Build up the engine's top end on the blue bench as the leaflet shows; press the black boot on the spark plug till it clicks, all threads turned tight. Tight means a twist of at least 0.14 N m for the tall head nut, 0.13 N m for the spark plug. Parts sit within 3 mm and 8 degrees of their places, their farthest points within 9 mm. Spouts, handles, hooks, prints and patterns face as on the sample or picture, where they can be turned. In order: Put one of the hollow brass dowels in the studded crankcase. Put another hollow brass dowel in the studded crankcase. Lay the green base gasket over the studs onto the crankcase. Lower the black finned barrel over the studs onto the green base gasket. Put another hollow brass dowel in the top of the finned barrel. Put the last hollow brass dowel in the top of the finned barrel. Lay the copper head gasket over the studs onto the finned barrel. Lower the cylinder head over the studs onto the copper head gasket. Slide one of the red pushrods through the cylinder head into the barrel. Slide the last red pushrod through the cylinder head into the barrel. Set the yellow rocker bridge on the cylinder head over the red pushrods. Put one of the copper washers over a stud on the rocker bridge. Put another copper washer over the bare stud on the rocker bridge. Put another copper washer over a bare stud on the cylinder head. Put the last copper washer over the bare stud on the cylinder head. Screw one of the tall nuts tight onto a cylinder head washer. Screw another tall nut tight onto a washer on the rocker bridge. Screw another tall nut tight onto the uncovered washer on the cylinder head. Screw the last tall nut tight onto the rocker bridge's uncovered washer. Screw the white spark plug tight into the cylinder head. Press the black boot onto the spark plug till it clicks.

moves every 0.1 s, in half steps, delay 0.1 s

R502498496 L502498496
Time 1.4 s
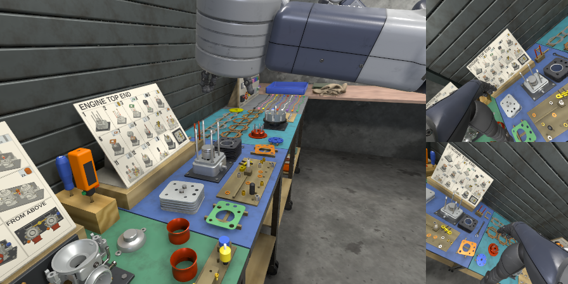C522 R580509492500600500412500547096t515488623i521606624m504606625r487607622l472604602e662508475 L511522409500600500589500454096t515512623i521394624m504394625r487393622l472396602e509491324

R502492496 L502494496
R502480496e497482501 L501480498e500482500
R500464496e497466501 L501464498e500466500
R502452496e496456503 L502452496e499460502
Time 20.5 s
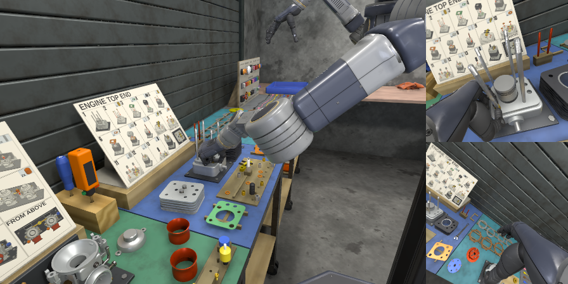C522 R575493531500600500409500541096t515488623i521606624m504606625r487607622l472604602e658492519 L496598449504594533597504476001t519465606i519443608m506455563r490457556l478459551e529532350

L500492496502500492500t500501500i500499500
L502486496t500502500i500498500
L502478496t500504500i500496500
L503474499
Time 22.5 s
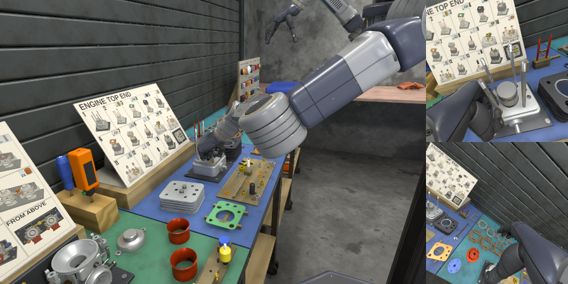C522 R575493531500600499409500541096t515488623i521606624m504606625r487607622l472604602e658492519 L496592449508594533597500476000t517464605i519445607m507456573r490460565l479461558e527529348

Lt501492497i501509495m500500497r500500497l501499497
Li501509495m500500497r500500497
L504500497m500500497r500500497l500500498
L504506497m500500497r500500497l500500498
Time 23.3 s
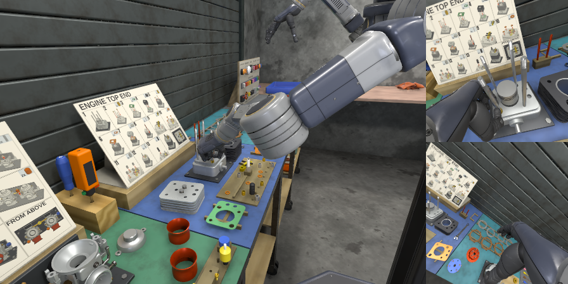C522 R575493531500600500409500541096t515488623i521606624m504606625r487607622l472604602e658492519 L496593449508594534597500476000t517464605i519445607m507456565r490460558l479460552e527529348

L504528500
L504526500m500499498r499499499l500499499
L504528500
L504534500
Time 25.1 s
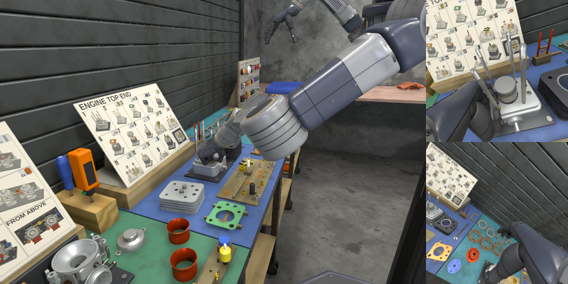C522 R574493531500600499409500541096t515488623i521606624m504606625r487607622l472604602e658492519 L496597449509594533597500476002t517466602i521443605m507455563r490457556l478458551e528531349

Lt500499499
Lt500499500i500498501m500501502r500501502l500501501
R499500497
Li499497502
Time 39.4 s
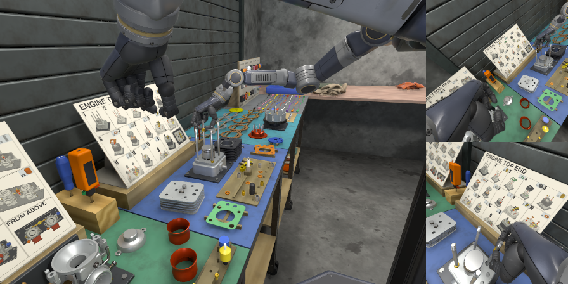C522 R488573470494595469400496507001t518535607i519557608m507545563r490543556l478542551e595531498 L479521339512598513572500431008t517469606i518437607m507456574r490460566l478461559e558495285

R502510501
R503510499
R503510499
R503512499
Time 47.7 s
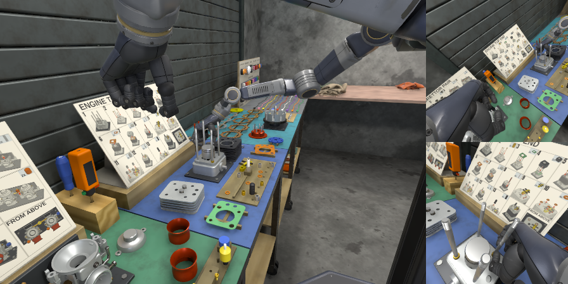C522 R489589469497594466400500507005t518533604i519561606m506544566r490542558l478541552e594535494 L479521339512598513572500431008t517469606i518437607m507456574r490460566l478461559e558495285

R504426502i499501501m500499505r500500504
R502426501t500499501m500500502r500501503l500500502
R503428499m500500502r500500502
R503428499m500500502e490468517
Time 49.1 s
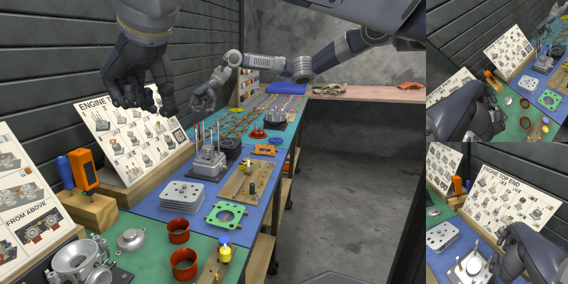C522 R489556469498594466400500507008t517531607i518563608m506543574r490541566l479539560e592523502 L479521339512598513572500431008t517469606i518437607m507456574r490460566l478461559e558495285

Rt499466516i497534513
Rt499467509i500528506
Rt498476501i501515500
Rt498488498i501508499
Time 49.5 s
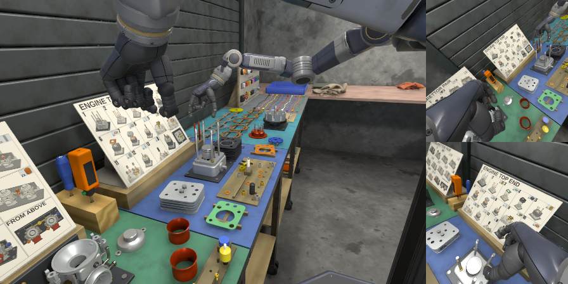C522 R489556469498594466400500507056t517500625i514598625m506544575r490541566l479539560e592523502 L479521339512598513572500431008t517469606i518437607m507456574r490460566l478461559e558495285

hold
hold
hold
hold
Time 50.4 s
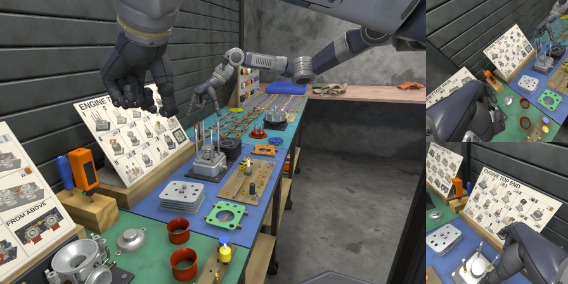C522 R490554464496594465401500510071t515488623i515604624m506544575r490541566l479539560e592523502 L479521339512598513572500431008t517469606i518437607m507456574r490460566l478461559e558495285

R525528406495510502500e502528481
R525528406495510502500
R525528406495510502500
R525528406493510501500
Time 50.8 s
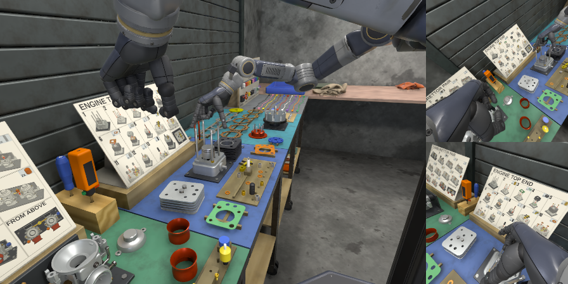C522 R495560443492592462402499518071t515488623i515604624m506544575r490541566l479539560e592529498 L479521339512598513572500431008t517469606i518437607m507456574r490460566l478461559e558495285

R525528406493508501500
R525528406495508502500e489528459
R527528406495510502500e488524456
R527528406495510502500e488526452
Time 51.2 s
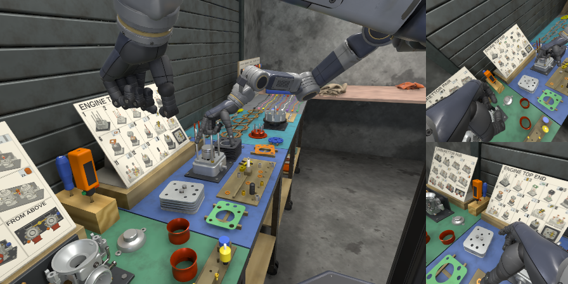C522 R500566422489590458403499524071t515488623i515604624m506544575r490541566l479539560e591537489 L479521339512598513572500431008t517469606i518437607m507456574r490460566l478461559e558495285

R525528406495510502500e486524447
R525530406495510502500e487522445
R523540416493510501500e493522446
R520554430493510501500e500524449
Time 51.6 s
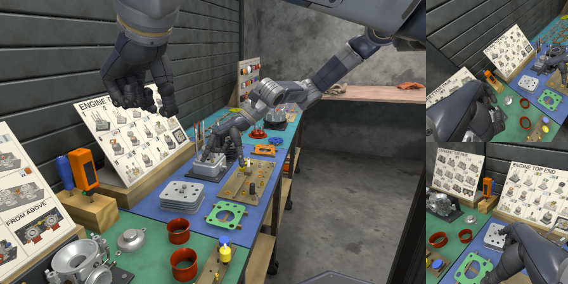C522 R505573400485588455405499532071t515488623i515604624m506544575r490541566l479539560e588542477 L479521339512598513572500431008t517469606i518437607m507456574r490460566l478461559e558495285

R515566454495510502500e510524460
R509574476495508502500e518524471
R506578492495508502500e521522479
R504576500495508502500e519518483
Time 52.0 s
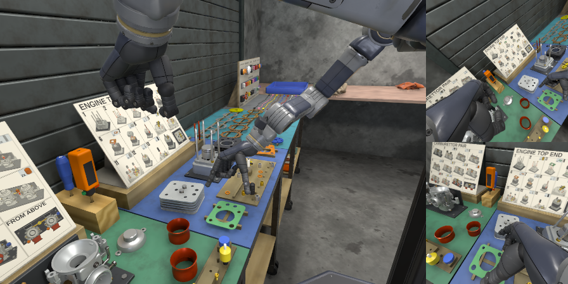C522 R507589391481586453408500538071t515488623i515604624m506544575r490541566l479539560e590548468 L479521339512598513572500431008t517469606i518437607m507456574r490460566l478461559e558495285

R502558501e513512486
R502538501499502502500e507506490
R502518501e502502496
R504504502
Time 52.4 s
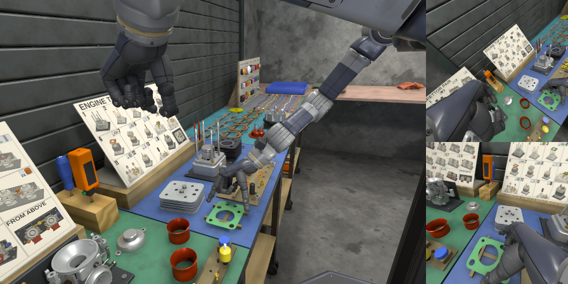C522 R507601391478585452409500541071t515488623i515604624m506544575r490541566l479539560e594551465 L479521339512598513572500431008t517469606i518437607m507456574r490460566l478461559e558495285

hold
hold
hold
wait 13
R504508502
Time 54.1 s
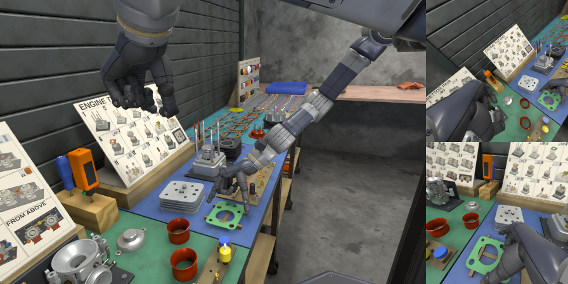C522 R507601391478585452409500541071t515488623i515604624m506544575r490541566l479539560e594551465 L479521339512598513572500431008t517469606i518437607m507456574r490460566l478461559e558495285

R505518504
R505522504
R503520504
R502518501
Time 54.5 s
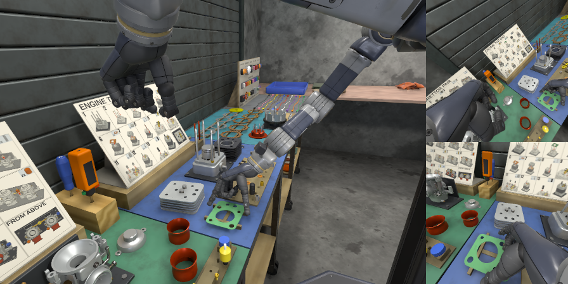C522 R508604392478585452409500541071t515488623i515604624m506544575r490541566l479539560e595551465 L479521339512598513572500431008t517469606i518437607m507456574r490460566l478461559e558495285

R502516501
hold
hold
hold
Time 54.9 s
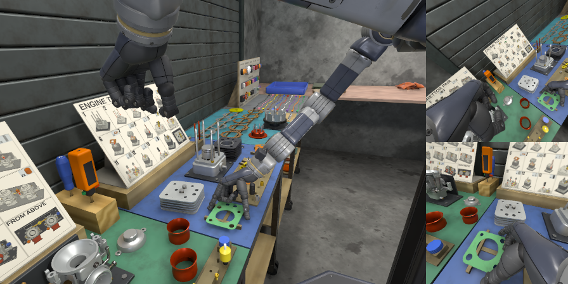C522 R508608392478585452409500541071t515488623i515604624m506544575r490541566l479539560e595552464 L479521339512598513572500431008t517469606i518437607m507456574r490460566l478461559e558495285

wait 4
R502500501t500510501i500492501
R502500501497498501500i500489501
Ri500495500
R504498502500500500500t500502501i500504499
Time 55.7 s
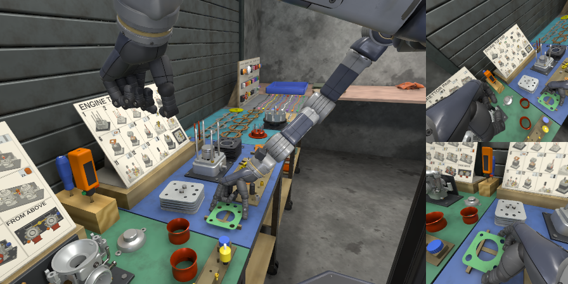C522 R507608392479585451409500541060t515495624i515596626m506544575r490541566l479539560e595552464 L479521339512598513572500431008t517469606i518437607m507456574r490460566l478461559e558495285

Rt500502501i500504500m500500498r500500499l500500499
Rt500506501i500498501r500500498l500501498
Ri500495501m500500498
Rm500500498
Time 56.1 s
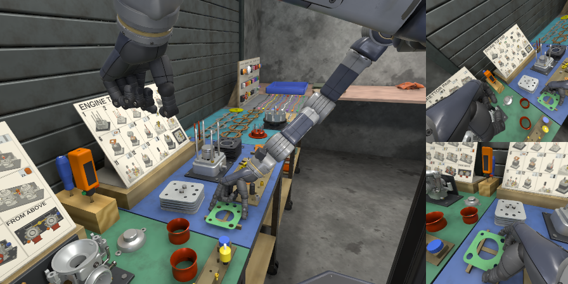C522 R508608392479585451409500541058t515498625i515599626m506544573r490540565l479539558e595552464 L479521339512598513572500431008t517469606i518437607m507456574r490460566l478461559e558495285

Rl500500499
Rr500500499
hold
hold
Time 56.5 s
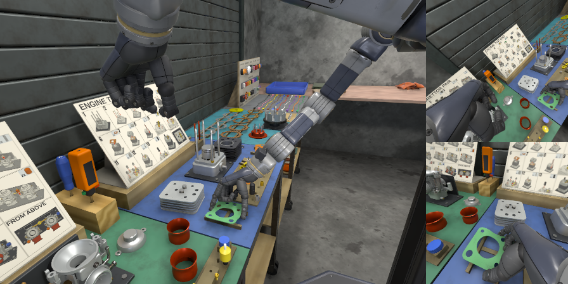C522 R508608392479585451409500541056t515500625i515598626m506544571r490540564l479540557e595552464 L479521339512598513572500431008t517469606i518437607m507456574r490460566l478461559e558495285

R502480501
R502460501
R502436501e489488515
R502418501e482484518
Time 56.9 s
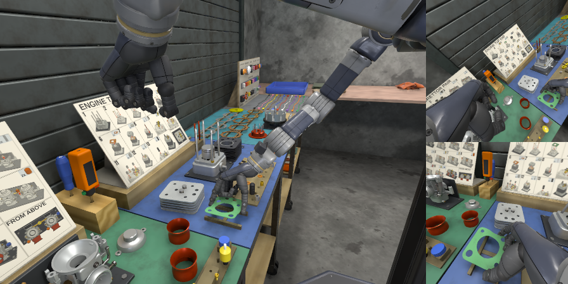C522 R508602392479585451409500541056t515500625i515598626m506544571r490540563l479540557e595552465 L479521339512598513572500431008t517469606i518437607m507456574r490460566l478461559e558495285

R502406505e480482519
R502402510e480480519
R498404528e483480525
R495414548e491482533
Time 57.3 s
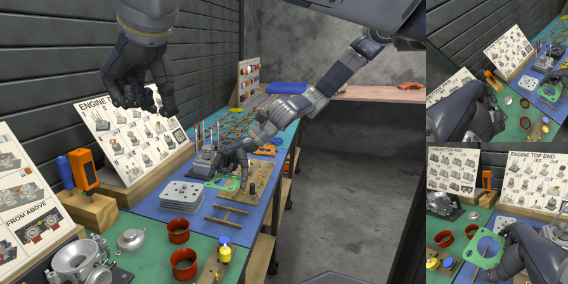C522 R507581393478585451409500541056t515500625i515598626m506544571r490540563l479540557e592548469 L479521339512598513572500431008t517469606i518437607m507456574r490460566l478461559e558495285

R491432571e504486542
R488450585e515488547
R488462594e519488549
R487468596e521486548
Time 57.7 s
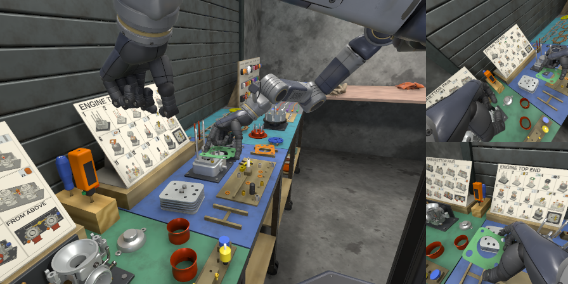C522 R504567410478585451409500541056t515500625i515598626m506544571r490540563l479540557e592545478 L479521339512598513572500431008t517469606i518437607m507456574r490460566l478461559e558495285

R487468596e520484545
R487468596e520482543
R487468598e518480542
R487470598e514478540
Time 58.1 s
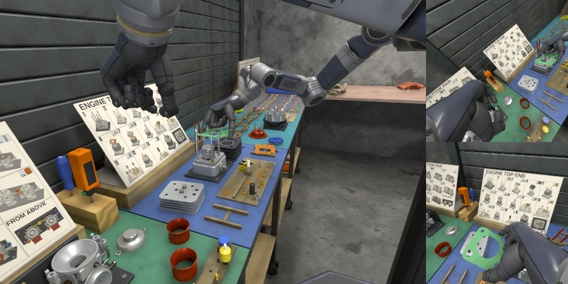C522 R501560431478585451409500541056t515500625i515598626m506544571r490540563l479540557e597542488 L479521339512598513572500431008t517469606i518437607m507456574r490460566l478461559e558495285

R487470596e513474537
R487468596e510472536
R487470591
R489478583
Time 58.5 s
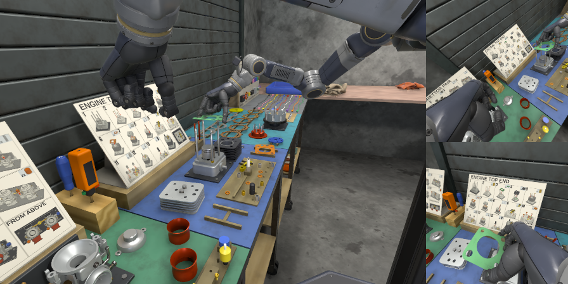C522 R497554453479585451409500541056t515500625i515598626m506544571r490540563l479540557e601536497 L479521339512598513572500431008t517469606i518437607m507456574r490460566l478461559e558495285

R493498561
R497522534
R502532514
R503530504
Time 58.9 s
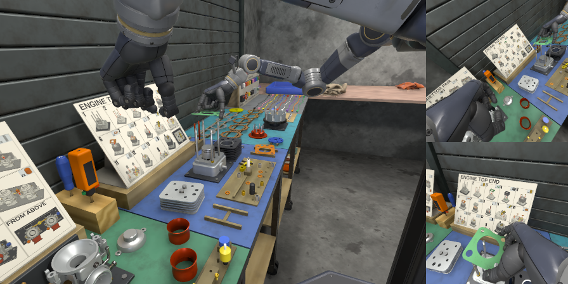C522 R495555464479585451409500541056t515500625i515598626m506544571r490540563l479540557e603535500 L479521339512598513572500431008t517469606i518437607m507456574r490460566l478461559e558495285

R503518499
hold
hold
hold
R502500501505500498500
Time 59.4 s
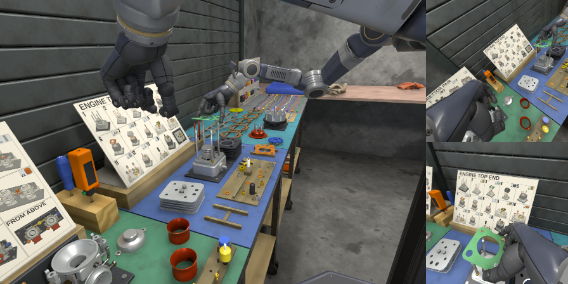C522 R495559464478585451409500541056t515500625i515598626m506544571r490540563l479540557e604537499 L479521339512598513572500431008t517469606i518437607m507456574r490460566l478461559e558495285

R502502501512500497500
R503502499518500495500e485482508
R503502499518500495500
R502500501515498496500
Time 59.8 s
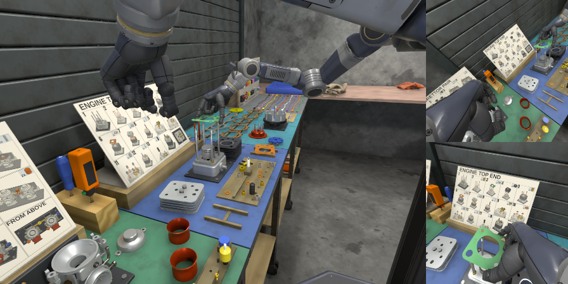C522 R495559464481589458409499541056t515500625i515598626m506544571r490540563l479540557e602535500 L479521339512598513572500431008t517469606i518437607m507456574r490460566l478461559e558495285

R503500499511498496500
hold
hold
hold
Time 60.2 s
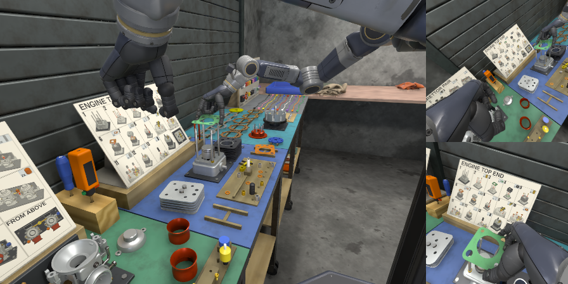C522 R495560464483592466408498540056t515500625i515598626m506544571r490540563l479540557e600532500 L479521339512598513572500431008t517469606i518437607m507456574r490460566l478461559e558495285

hold
R504504502
R504510502
R504514500501502503500
R504512500
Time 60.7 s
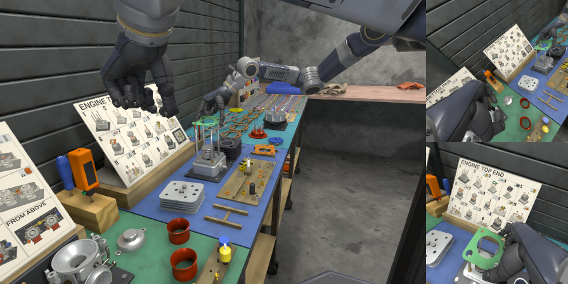C522 R495561464483592466408498540056t515500625i515598626m506544571r490540563l479540557e600533500 L479521339512598513572500431008t517469606i518437607m507456574r490460566l478461559e558495285

R504512500
R502510501
R502506501
hold
